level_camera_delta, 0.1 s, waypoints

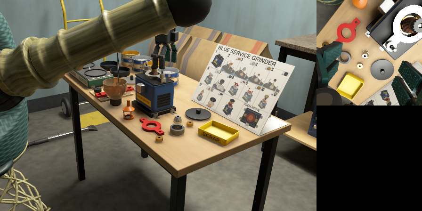R 35 363 1212, 1 100 -1, 47 1 88, 96. Base. Camera 611, 1 41 91, 100 -2 0

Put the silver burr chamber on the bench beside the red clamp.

R481506555501523501500 B500500500
